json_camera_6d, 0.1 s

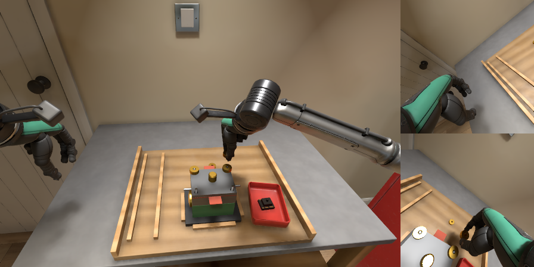R 73 49 528, -2 82 57, -9 -57 81, 9, tips 15 30 124, 15 62 126, 7 45 63, -10 42 56, -22 42 51. L -295 68 420, -1 82 57, 10 57 -82, 35, tips 15 -22 125, 24 -72 126, 7 -72 126, -10 -41 66, -21 -39 59. Base. Camera 484, 1 -82 -57
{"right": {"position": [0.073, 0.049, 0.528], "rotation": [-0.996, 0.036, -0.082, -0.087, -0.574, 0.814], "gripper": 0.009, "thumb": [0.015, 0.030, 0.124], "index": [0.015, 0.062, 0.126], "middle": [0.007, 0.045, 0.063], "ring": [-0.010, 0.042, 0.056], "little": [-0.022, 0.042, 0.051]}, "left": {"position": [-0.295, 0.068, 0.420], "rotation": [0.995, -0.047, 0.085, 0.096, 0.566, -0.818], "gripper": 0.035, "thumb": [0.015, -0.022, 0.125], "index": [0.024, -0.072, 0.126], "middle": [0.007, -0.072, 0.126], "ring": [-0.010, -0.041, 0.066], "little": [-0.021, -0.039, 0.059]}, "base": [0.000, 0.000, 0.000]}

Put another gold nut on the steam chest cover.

{"right": {"position": [0.075, 0.066, 0.478], "rotation": [-0.996, 0.037, -0.081, -0.088, -0.568, 0.819], "gripper": 0.000, "thumb": [0.016, 0.042, 0.121], "index": [0.017, 0.049, 0.122], "middle": [0.007, 0.045, 0.063], "ring": [-0.011, 0.042, 0.056], "little": [-0.022, 0.042, 0.051]}, "left": {"position": [-0.295, 0.068, 0.420], "rotation": [0.995, -0.047, 0.085, 0.096, 0.567, -0.818], "gripper": 0.035, "thumb": [0.015, -0.022, 0.125], "index": [0.023, -0.072, 0.126], "middle": [0.007, -0.072, 0.126], "ring": [-0.010, -0.041, 0.066], "little": [-0.021, -0.040, 0.059]}, "base": [0.000, 0.000, 0.000]}
